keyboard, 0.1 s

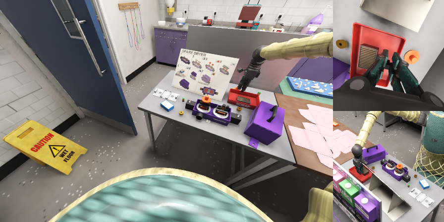R 555 471 689, -1 100 -1, 43 1 90, 13. Base. Camera 1361, 0 73 69, 100 0 0

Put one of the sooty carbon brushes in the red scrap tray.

> f10 w1 x7
